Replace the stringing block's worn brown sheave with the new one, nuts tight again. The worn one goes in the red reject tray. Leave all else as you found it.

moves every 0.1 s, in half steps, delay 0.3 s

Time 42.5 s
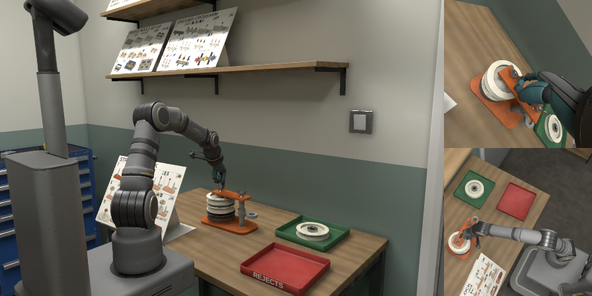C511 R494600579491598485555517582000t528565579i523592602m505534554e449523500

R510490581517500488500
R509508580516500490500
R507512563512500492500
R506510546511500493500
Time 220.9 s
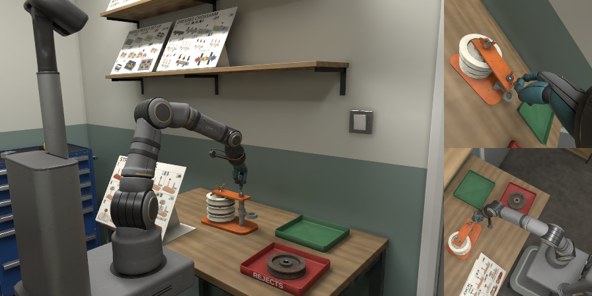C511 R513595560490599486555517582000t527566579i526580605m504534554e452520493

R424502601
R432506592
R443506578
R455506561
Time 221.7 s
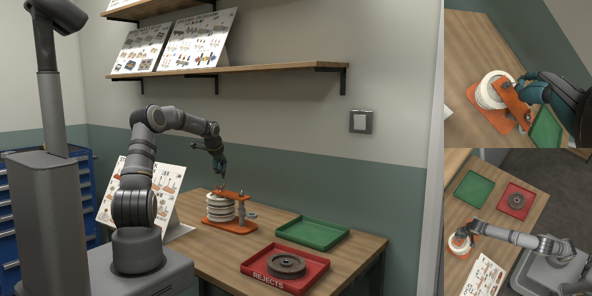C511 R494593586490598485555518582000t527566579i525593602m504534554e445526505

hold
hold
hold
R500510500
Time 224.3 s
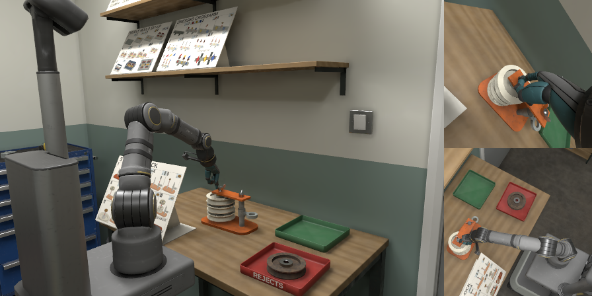C511 R486603583490598486555517582000t527566579i521590603m504534554e442525504

R543500439i501503499
R502500429i499503499
R466500438i499502500
R439500473i498499500
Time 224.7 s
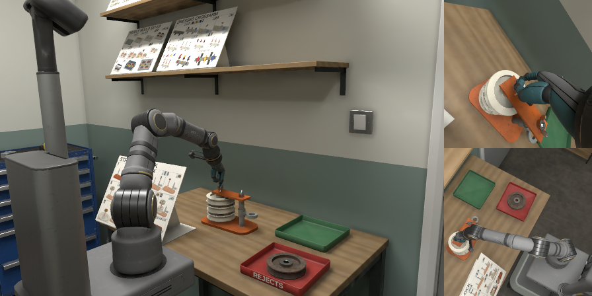C511 R494603588490598485554518582000t527566579i526588603m504534554e445530509

R433500512i498497501
R452500549
R485500568i501497501
R526502563i502498501
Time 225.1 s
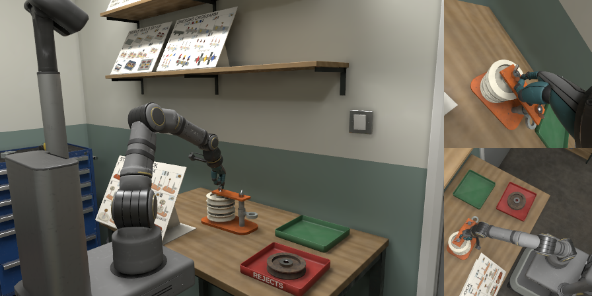C511 R492603579491599486555517582000t527566579i524596600m504534554e444524502

R559502539i502499500
R568502497i502501500
R560500459i501503499
R526500434
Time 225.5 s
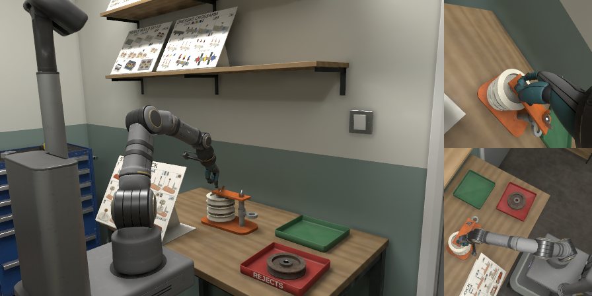C511 R487603586490598485555517582000t527566579i522590602m504534554e442528507

R492500428i499504499
R453500450
R433500483i497499501
R437500526
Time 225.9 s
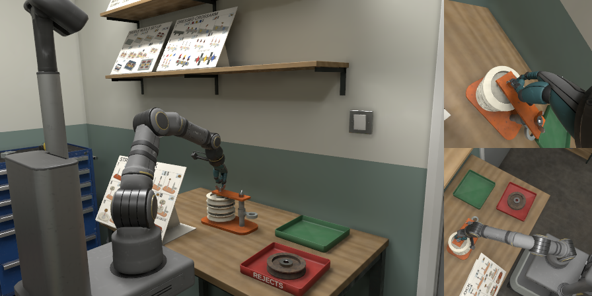C511 R496603585490598486554517582000t527566579i527592602m504534554e447528507

R459500559i500495502e479526537
R498502568
R535502561
R563502524i503501500
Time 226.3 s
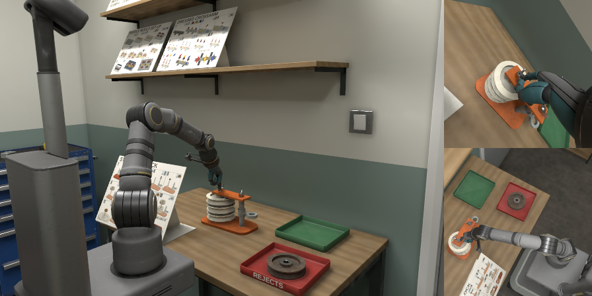C511 R489603580491599486555517582000t527566579i522596601m504534554e443524502

R571502486i503502499
R549500450i502502499
R519500430i500504498
R476500436i499503499
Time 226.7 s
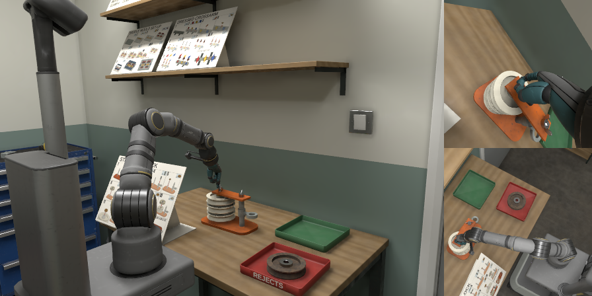C511 R489603589490598485555518582000t527566579i523588604m504534554e444530509

R445500457
R433500496i498498501
R439500535i499497502
R469502563i502496502
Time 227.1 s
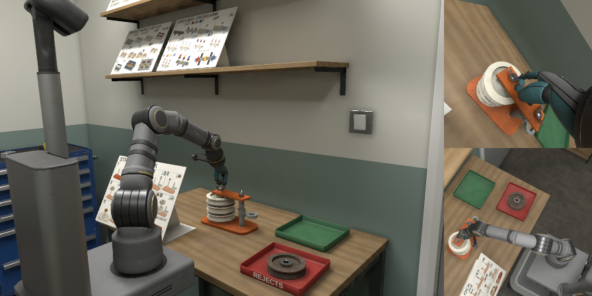C511 R495604582490599486554517582000t527566579i527596600m504534554e446526504

R508502569i502497501
R542502550i502498500
R556500523i503500500
R552500497i502502499
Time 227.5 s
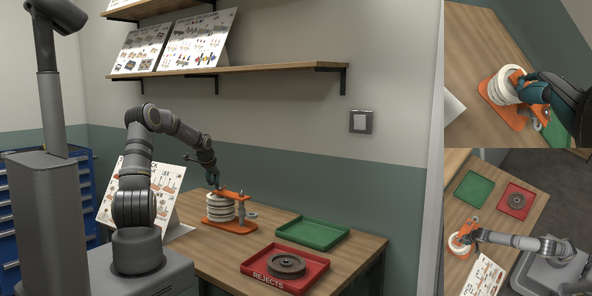C511 R487604583490599486555517582000t527566579i521592602m504534554e442525504

R540500484i502503499
R525500482i500503499
Ri499505498
Ri497505498
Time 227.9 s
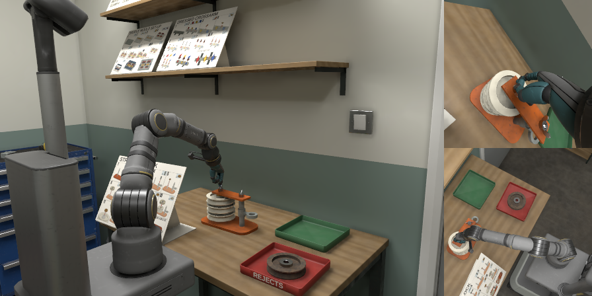C511 R492604589490598485554518582000t527566579i525588604m504534554e446530509

Ri495504498
Ri494504499
Ri493503499
R507498498
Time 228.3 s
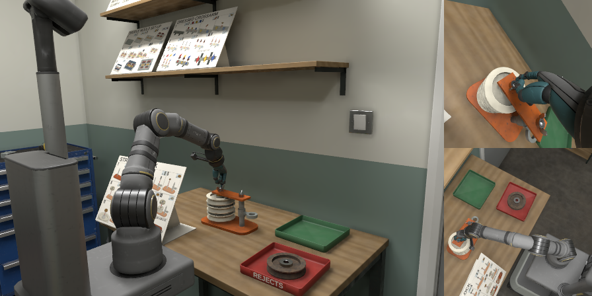C511 R494604587490598485554517583000t527566579i529591602m504534554e447529508

R503496503i492502500
R498490509
R496478507
R499468504i493501500
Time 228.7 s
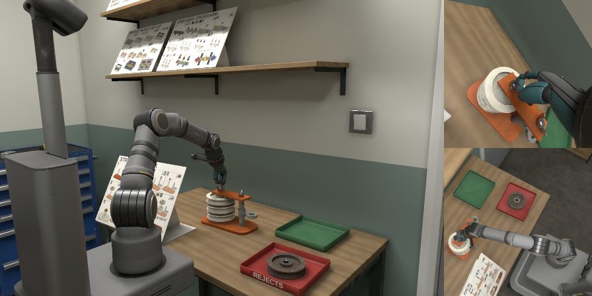C511 R494604587490598485553517583000t527566579i528592601m504534554e447529508

R500458503504496498500
R502454501507486498500
R504460511511474496500i499498500
R506470521515464494500i504498500
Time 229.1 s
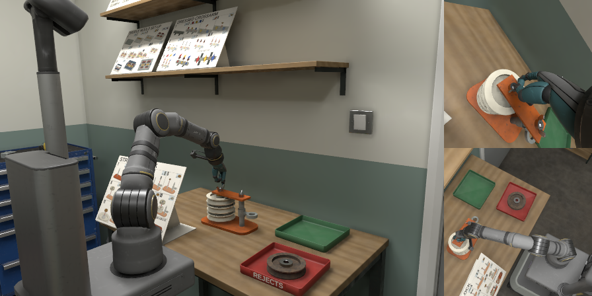C511 R494602589490598485554518582000t527566579i523595601m504534554e447529509

R507486529516458493500
R509496533519454493500
R510502532518456494500
R511506527518462494500
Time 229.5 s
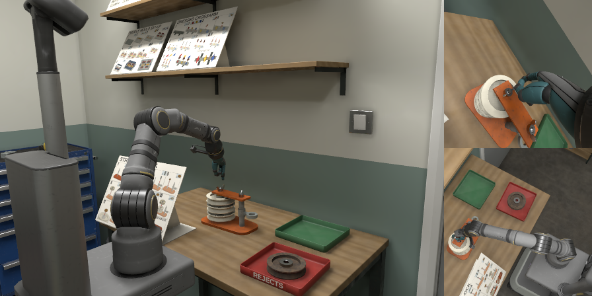C511 R494596590493599488547514587000t527566579i520593602m504534554e448528506

R507506519511474496500
hold
hold
hold
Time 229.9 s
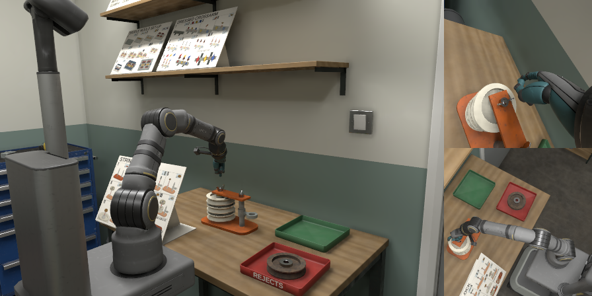C511 R496596595499600497524503597000t527566579i524592601m504534554e454528506

R501498498
hold
hold
Rt500494507i499499501m500500501
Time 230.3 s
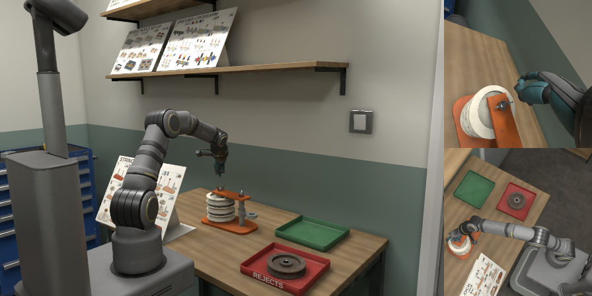C511 R496596597500600500518500598000t527566579i524592601m504534554e455529506

Rt497476521i495499502m500500503
Rt492451527i492497502m501501505
Rt489438520i492497502m501502507
Rt488444507i494497501
Rt491463497m500502504
Ri498499500
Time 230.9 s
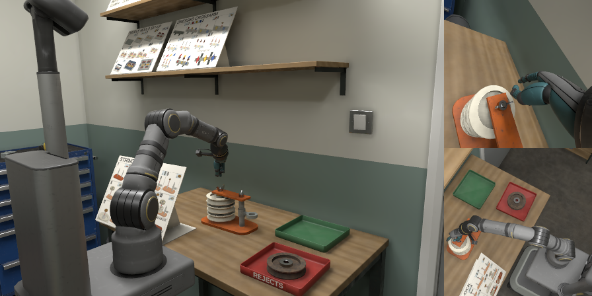C511 R496596597500600500518500598003t525547597i519592603m505534556e455529506

hold
Rt499505501i499497501
Rt500512501i500493501
Rt500516501i500487501
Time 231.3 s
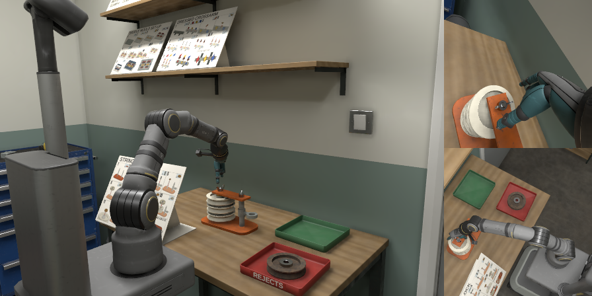C511 R496596597500600500518500598056t514495605i514590604m505536561e455529506

Rt500513500i500486501
Rt500511500i500488500
Rt500513500i500487500
Rt500508500i500488500
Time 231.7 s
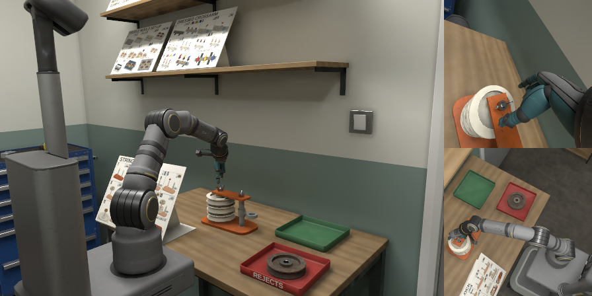C511 R496596597500600500518500598045t513501605i513581605m505537562e455529506

Ri500490500
Rt500502500i500495500
Rt500502500i500497500
Rt500503500
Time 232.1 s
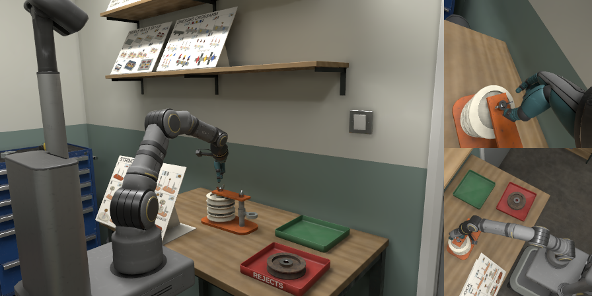C511 R496596597500600500518500598026t513513605i513568605m505537562e455529506

Rt500505499i500493499
R501502498500498500500t500501500i500499500
R501512498500492500500t500505499i500495499
R501524498502488501500t500500501i500503500
R503536500500488500500e509512510
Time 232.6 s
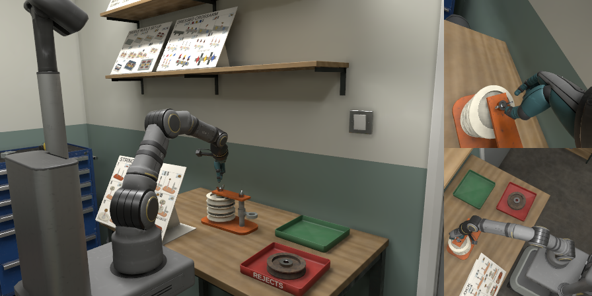C511 R496596597500600500518500598017t513518604i513559605m505537562e455529506

R502542501t500498500
R500540500t500499500
R501534498500500500500
R501520498500514500500
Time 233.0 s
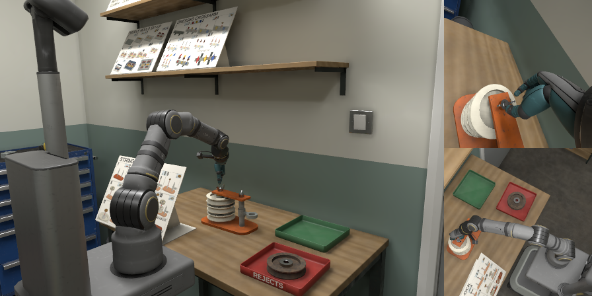C511 R496599597500600500514500599015t513520605i513558605m505537562e457530506

R501510498500530500500
R501504498500544500500
R500500500500550500500
R501500498501552498500
